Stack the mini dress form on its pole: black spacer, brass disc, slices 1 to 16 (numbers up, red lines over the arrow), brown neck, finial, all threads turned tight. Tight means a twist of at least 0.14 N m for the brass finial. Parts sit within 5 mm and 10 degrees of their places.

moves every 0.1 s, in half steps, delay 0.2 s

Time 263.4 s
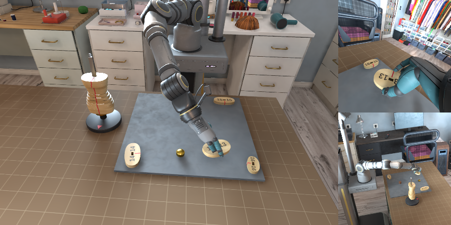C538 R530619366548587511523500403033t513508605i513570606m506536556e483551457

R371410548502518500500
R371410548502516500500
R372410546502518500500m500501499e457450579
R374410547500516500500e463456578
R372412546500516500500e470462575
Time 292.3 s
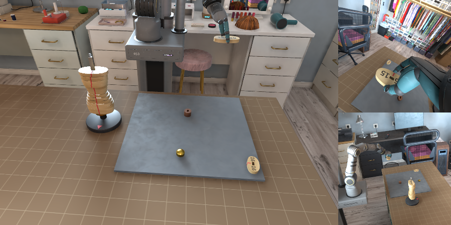C538 R545566439539592498495500400024t513514605i513563605m505538553e473501521

R345498451500502500500
R345500451
R344500453
R344498453e452506486
R344498453
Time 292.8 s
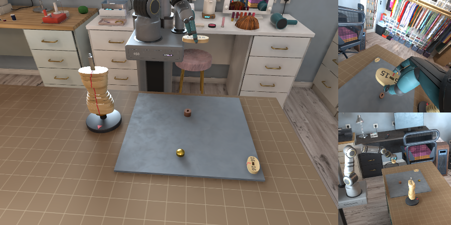C538 R514564429539592498495500400024t513514605i513563605m505538553e469499527

R344498453
R346500453
R346500453
R346500453
R344500453
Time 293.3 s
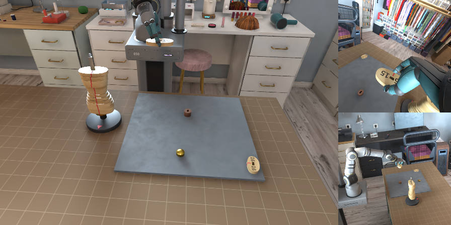C538 R485564421539592498495500400024t513514605i513563605m505538553e456502523

R344502453
R346502453
R346502453
R350502454
R367502460
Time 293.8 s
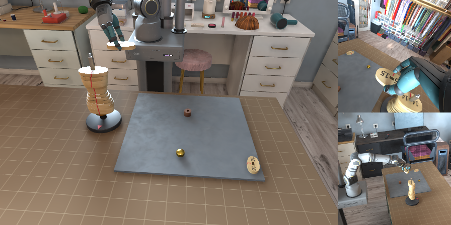C538 R456563412539592498495500400024t513514605i513563605m505538553e442510515

R394502469500502500500
R431502479t502517497
hold
R485500495
hold
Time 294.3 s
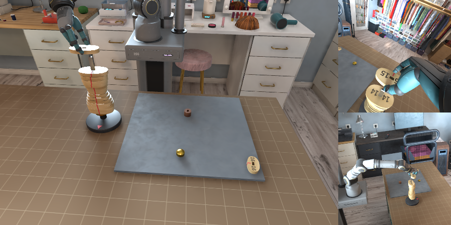C538 R434564405539592498494500400024t513514605i513563605m505538553e434519508

hold
hold
R510502512
R518506522500498500500
R526508532
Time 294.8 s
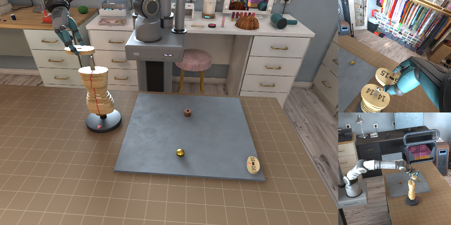C538 R433564405539592498494500400024t513514605i513563605m505538553e434519508

R526508534
R519510525
R511510515
R505512505
R500512502
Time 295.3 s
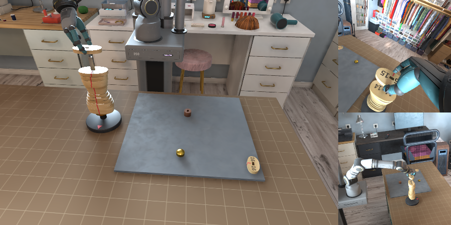C538 R437566410539592498495500400024t513514605i513563605m505538553e435515513

R500514500
R500514500
hold
hold
hold
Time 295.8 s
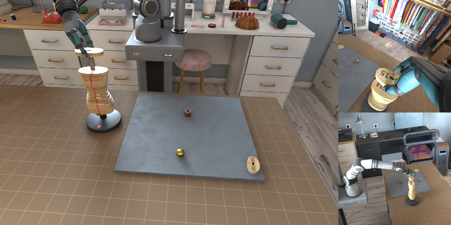C538 R438568410539592498495500400024t513514605i513563605m505538553e435515513

hold
R500504500
R500510500
R500516500
R498518500
R498518500
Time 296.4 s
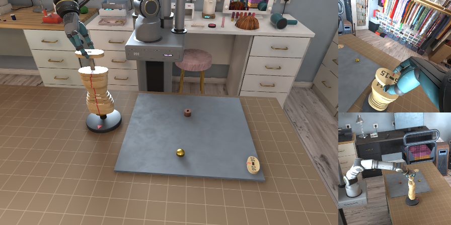C538 R438570410539592498495500400024t513514605i513563605m505538553e434516513

R500520500
R500524500e486510499
R500530500e484512499
R500538500e484514499
R500542500e487512495
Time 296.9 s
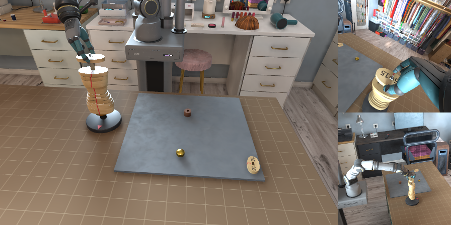C538 R438573410539592498495500400024t513514605i513563605m505538553e434516513

R500538500
R500530500
R500518500
hold
R500504500
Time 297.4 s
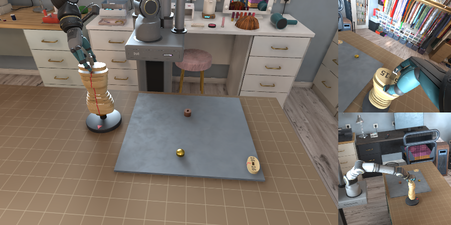C538 R438580410539592498495500400024t513514605i513563605m505538553e431519512

hold
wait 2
R500498500t501509499i501492499
R500492500t500501500i500499500
R500476500t500499500i500501500
R500454500t500498500i500501500
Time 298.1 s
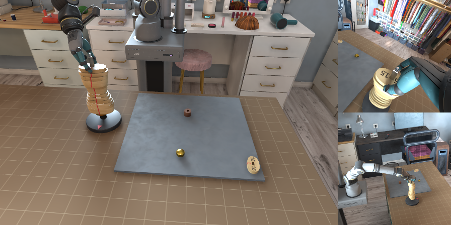C538 R438581410539592498495500400024t514514605i513563605m505538553e431519512

R498422498t500498500i500502500
R505398495500504500500t500498500i500502500
R536404485498518498500t500495500i500506500m500499503
R575426475498536498500t500496500i500505500m500500505
R609470466499552496500m500500505
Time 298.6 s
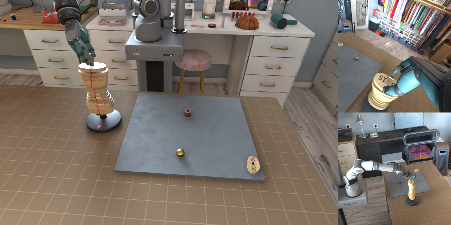C538 R438570410539592498494500400029t513511605i513567605m505538553e435515513

R626506463499562496500m500500505
R624546465497566495500m500500504
R613572467495568495500m500499504
R600592470495566497500t499500500
R592600472493562496500e621508452
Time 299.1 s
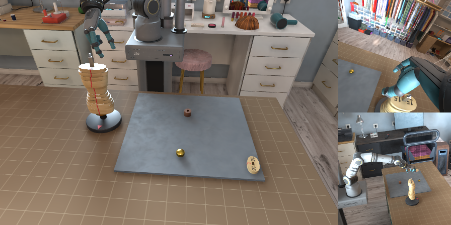C538 R455566404539591486465501406034t513507605i513571605m505537560e450507512

R589606474495562497500e630524446
R589610474495562497500e639542442
R592612472494564499500e646562439
R592612470492564500500
R592614470491564502500
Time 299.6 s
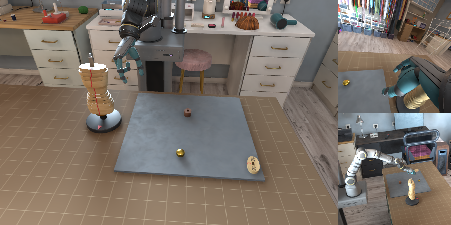C538 R475587398532589468427502432034t513507605i513571605m505536562e477511501

R590616470492564500500
R590618472494566501500
R587620474494564499500
R576610479496558499500
R558596486496546499500
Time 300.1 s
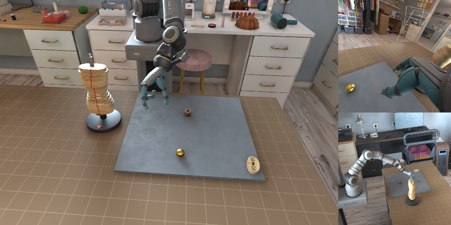C538 R492608391516588454405500468034t513507605i513571605m505536562e499532490

R536566493496532499500
R519538498
hold
hold
hold
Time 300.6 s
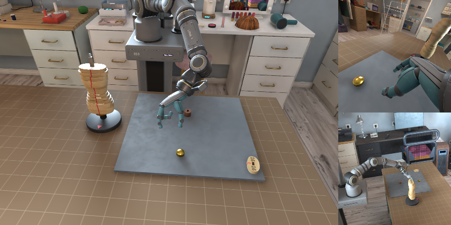C538 R501623389503587450400500493034t513507605i513571605m505536562e503551484

hold
hold
B502504500
B505514500
B510527501
B515539501
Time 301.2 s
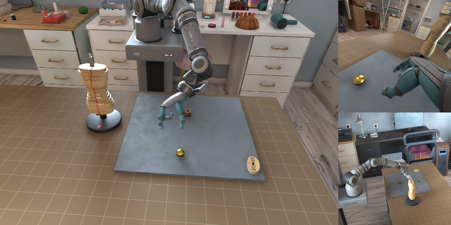C538 R501623389504586450400500493034t513507605i513571605m505536562e504551484

B519549501
B522557501
B524563501
B525565501
B525565501
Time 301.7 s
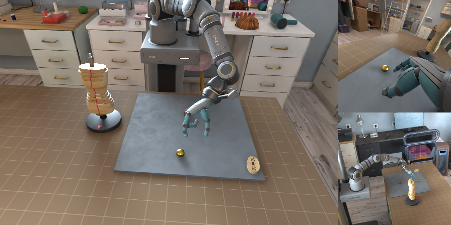C538 R527623377504586450400500493034t513507605i513571605m505536562e529551473

B524561501
B522556501
B519548501
B515538501
B510525501
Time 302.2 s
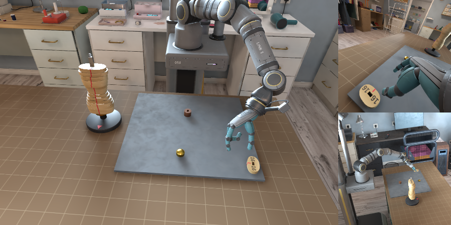C538 R557624364504586450400500492034t513507605i513571605m505536562e558551460

R496498501 B505512500
hold
hold
hold
hold
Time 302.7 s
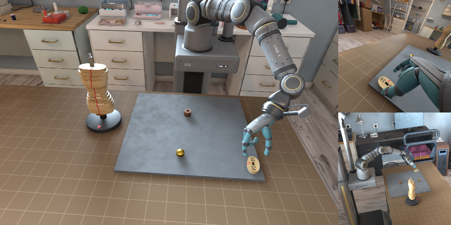C538 R563623361504586450400500492034t513507605i513571605m505536562e565551457

R500520492t500503500i499497500
R499538485i500497500
R499552485t500508499i500492499m500500498
R500552490t500502500i500499500m500501500
R499538496t500505500i500495500m500500499
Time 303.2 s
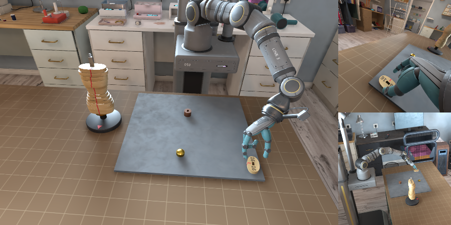C538 R563628360504586450400500492028t513511605i513567605m505536562e564556455

R498522498500500500500t500498500i500502500m500500501
Ri500502500
Rt500498500
hold
hold
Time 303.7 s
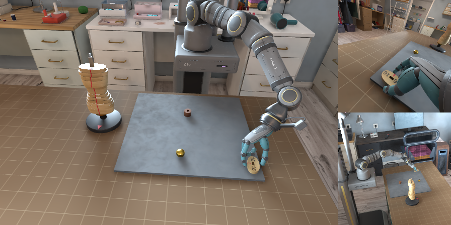C538 R563633359504587450400500492028t513511604i513567605m505536562e563562455

R498500500t500503500i500497500
R498502500t500509500i500492500
Rt500502500i500498500
Rt501507499i501494499m500500499
Rt500499500i500496500m500501500
R500496500
R498480502t500505499i500497499
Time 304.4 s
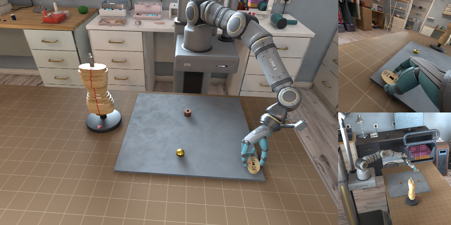C538 R563633359504587450400500492021t513516604i513563605m505536562e563562454

R496456501502496500500t501513498i501491498m500500497
R480424506504482501500t502518496i502486497
R460398514510464502500i502486497
R444378523522446505500t501516496i502484496m500500497
R432368531533434509500
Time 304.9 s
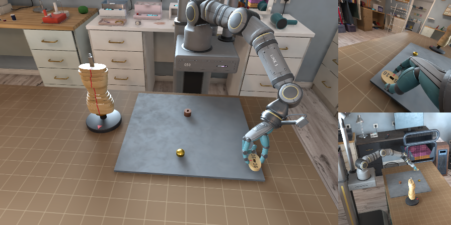C538 R562627359505587451401499488018t513518604i513560605m505537560e563551456

R428362532542428515500m500500497
R426360529544426522500
R428360530542426525500m500500498
R428360530534424524500
R428360532521424517500m500500498
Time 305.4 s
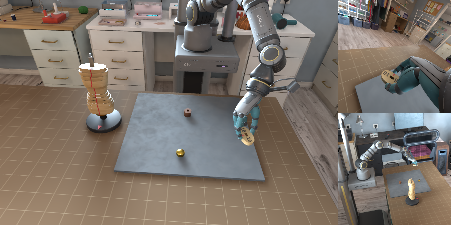C538 R550602365514596476414499448017t512519604i513560605m505537556e549524463

R425360533507424506500
R423362535496424489500
R419366536489424475500t502515497m500501499
R410382538485424464500
R401400540484422458500
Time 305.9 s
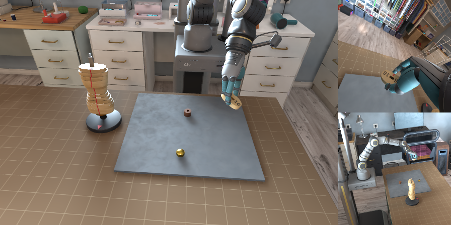C538 R538579371514599492445501417017t512519604i513560605m505537554e535511473

R388434546487422454500
R375466549491420455500e357542509
R377494548494428462500
R391508542496438472500
R422510532497458483500
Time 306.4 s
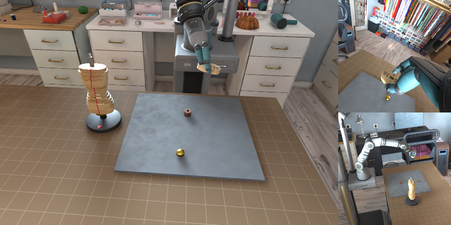C538 R521563380539592499492503400018t513519604i513560605m505538553e513508483

R455510519
hold
R493502503500496498500
hold
R500500500
